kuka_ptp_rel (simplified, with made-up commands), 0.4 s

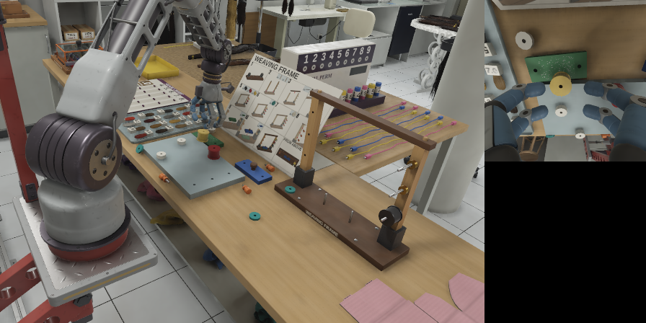R joints -33 43 90 5 53 119, 759 334 78, -12 0 -99, 1 -100 0, 50, tips 19 -33 132, 18 33 132, -18 33 132, -18 -33 132. Torso joints 440. Base. Camera 119 -678 648, 54 67 -51, 81 -59 8

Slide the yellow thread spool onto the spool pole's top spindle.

PTP_REL {A1 -0.49, A2 0.54, A3 -1.09, A4 0.32, A5 0.91, A6 0.86}
GRIP(49.9)
